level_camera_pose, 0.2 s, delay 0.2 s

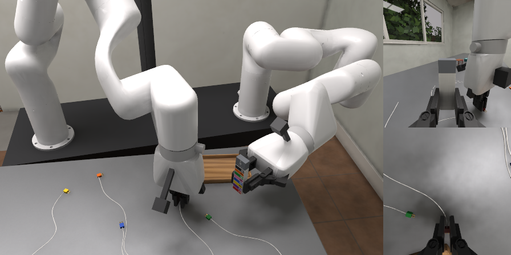R -24 584 484, 1 100 3, -94 0 35, 8. L 113 502 463, -77 1 -64, -64 0 77, 24. Camera 1420, 0 62 78, 100 0 0
R494646371501600503406500535008 L528625366423501436436500577024

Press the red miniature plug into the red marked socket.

R485635373502600503419500559000 L516625375415503448448500585000
